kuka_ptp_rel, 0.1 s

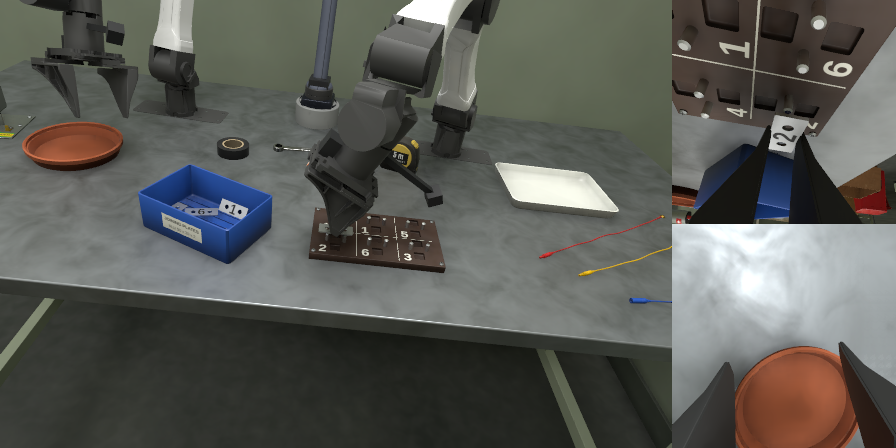R joints -15 -17 127 53 82 109, 345 -308 910, 32 6 -94, 80 -54 24, 75. L joints 21 33 81 53 64 -61, 464 101 842, 4 -49 -87, 100 7 0, 19. Camera 1008 119 1228, -82 -3 -58, -12 99 11

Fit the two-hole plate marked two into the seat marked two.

L: PTP_REL {A1 -0.15, A2 -0.01, A3 0.92, A4 -0.64, A5 -0.09, A6 -0.11}
L: GRIP(13.8)
